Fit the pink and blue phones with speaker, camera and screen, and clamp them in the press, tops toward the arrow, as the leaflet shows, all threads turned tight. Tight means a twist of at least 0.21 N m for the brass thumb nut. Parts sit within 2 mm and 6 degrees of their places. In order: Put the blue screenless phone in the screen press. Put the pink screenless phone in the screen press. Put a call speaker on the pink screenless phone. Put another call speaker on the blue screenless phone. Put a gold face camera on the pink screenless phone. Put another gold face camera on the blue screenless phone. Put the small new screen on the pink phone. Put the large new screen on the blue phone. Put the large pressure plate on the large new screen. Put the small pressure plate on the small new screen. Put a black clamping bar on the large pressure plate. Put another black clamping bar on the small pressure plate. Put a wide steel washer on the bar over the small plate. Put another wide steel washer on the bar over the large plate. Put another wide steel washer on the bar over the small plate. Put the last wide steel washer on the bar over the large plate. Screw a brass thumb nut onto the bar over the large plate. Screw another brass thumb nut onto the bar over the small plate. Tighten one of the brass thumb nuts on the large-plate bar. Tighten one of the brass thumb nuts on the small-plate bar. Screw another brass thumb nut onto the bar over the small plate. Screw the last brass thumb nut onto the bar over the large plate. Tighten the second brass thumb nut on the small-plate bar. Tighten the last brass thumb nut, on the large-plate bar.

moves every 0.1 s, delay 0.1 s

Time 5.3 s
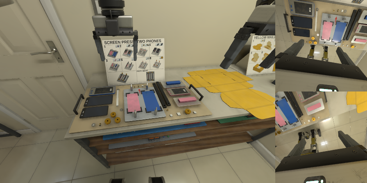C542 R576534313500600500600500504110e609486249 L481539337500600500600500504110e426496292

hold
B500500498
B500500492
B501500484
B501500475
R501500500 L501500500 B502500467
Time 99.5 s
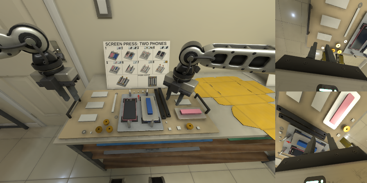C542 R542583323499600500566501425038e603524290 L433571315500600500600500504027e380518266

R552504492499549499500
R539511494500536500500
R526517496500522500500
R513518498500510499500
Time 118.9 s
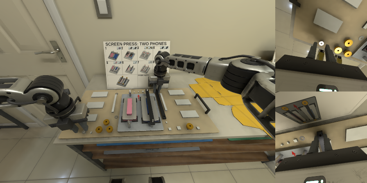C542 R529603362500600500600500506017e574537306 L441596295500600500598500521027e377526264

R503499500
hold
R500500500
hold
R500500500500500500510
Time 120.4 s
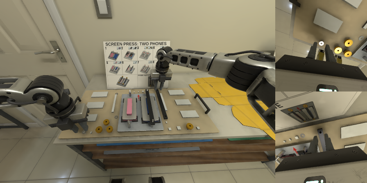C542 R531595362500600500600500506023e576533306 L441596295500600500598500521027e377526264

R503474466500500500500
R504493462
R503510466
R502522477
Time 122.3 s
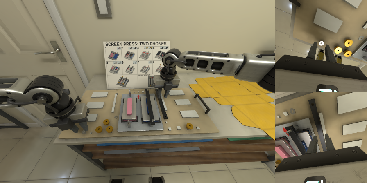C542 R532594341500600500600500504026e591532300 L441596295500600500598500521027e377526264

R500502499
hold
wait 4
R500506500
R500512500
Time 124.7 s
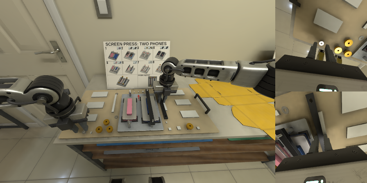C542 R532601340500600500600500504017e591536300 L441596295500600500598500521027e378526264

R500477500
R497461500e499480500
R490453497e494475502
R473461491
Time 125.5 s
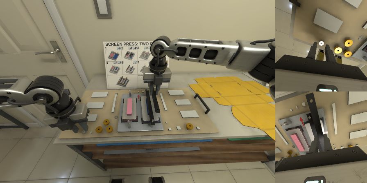C542 R516581335500600500600500504017e581525304 L441597295500600500598500521027e378527264

R451500484
R459502487
R468503489
R479505493
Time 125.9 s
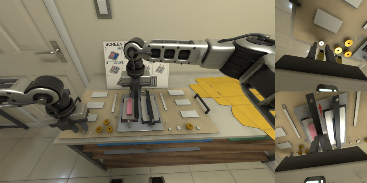C542 R495582328500600500600500504017e564525308 L441597295500600500598500521027e378526264

R488506496
R495504499
R498501500
R500500500
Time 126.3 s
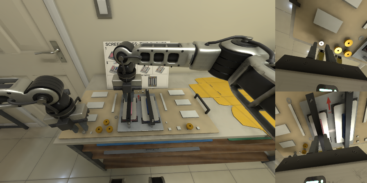C542 R489584326500600500600500504017e559526308 L441597295500600500598500521027e378526264

hold
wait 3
R500501500
R500503500
R500505500
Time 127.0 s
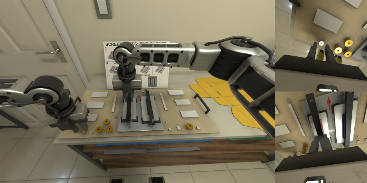C542 R489584326500600500600500504017e559527308 L441597295500600500598500521027e377527264

R500505500
R500505500
R500506500
R500506500
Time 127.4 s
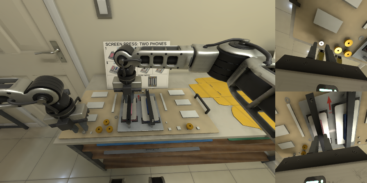C542 R489586326500600500600500504017e559528309 L441597295500600500598500521027e377527264

R500505500
R500505500
R500506500
R500506500e499499500
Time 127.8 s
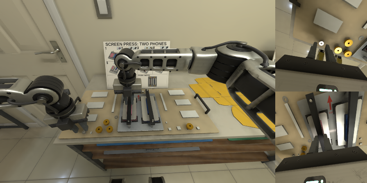C542 R489589326500600500600500504017e559529309 L441597295500600500598500521027e377527264

R500505500
R500504500
hold
hold
L500502500500495500500
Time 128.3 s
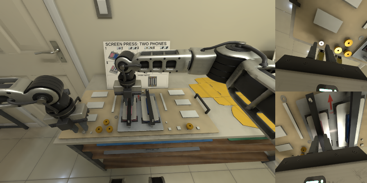C542 R489591326500600500600500504017e558529309 L441596296500600500598500521027e377526264

L500504500500489500500
L500506500500485500500
L500507501499483500500
L501506500499484500500
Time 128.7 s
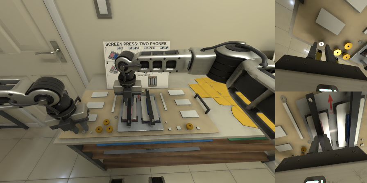C542 R489591326500600500600500504017e558529309 L441598296500600501594500534027e378527264

L501505500500486500500
L500506500500491500500
L500506500500496500500
L500504500
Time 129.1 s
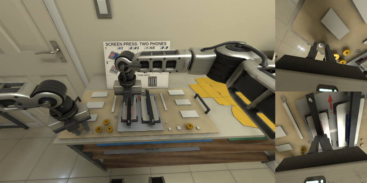C542 R489591326500600500600500504017e558529309 L441600296500600500585500552027e378528265

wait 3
R500500500
hold
hold
L500500500500499500500
R500500500500500500510 L500500500500499500486
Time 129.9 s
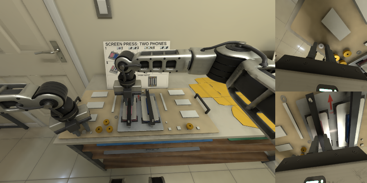C542 R489591326500600500600500504017e558529309 L441601296500600500585500553027e378529265

R500500500500500500509
hold
hold
hold
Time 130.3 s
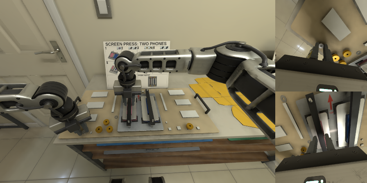C542 R489591326500600500600500504026e558529309 L441601296500600500584500554016e378529265

hold
R501492500 L500489500
R503483499500501500500 L501476500
R508480499500504500500 L507462501
R516483498500510500500 L516457502
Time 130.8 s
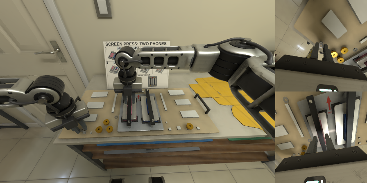C542 R489586326500600500600500503026e559527309 L441595296500600500584500554016e378527264

R531488497500522500500 L534468504e522476529
R544493496500534500500 L550483505
R554497495499541500500 L559494506
R559499494499544500500 L561499506
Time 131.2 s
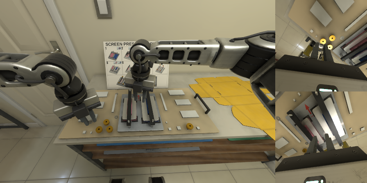C542 R504582324500600500594500466026e571524306 L457583297500600500584500554016e386519275

R561500494500545500500 L558500505
R561500494500545500500 L552501505e550494531
R557499494499542499500 L543502504
R552499494499538499500e540499469 L534504504
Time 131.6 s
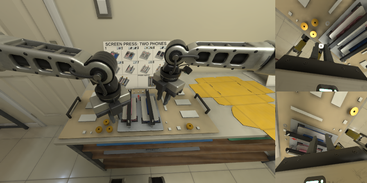C542 R530581322499600500553501416026e595524296 L481583300499600500584501554016e408515293

R544500495500532500500e532499471 L523506503
R535500496500526500500 L513507502
R525500498500518499500 L505505501
R516500499500512499500
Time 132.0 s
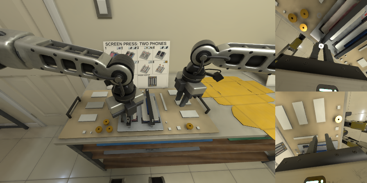C542 R547581320499600500512500401026e609524284 L489585301500600500584500554016e418515298

R508500499
R503500500499502500500
hold
hold
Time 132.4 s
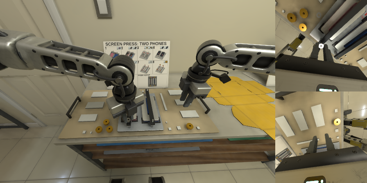C542 R551581320500600500504500400026e612524281 L489585301500600500584500554016e419516298

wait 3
L500501500
L500503500
L500505500
L500506500
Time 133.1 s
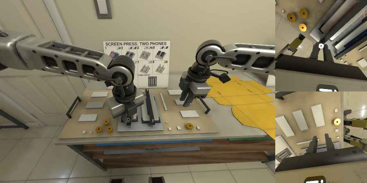C542 R551581320500600500504500400026e612524282 L489586301500600500584500554016e419516298

L500506500
L500506500
L500505500
L500504500
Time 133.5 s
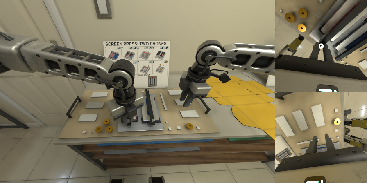C542 R550581320500600500504500400026e612524282 L489589301500600500584500554016e419517299

hold
L500501500
hold
hold
L500500500500500500507
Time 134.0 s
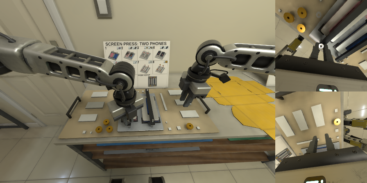C542 R550581320500600500504500400026e612524282 L489590301500600500584500554016e419518299

hold
hold
hold
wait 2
R489500499 L499489500
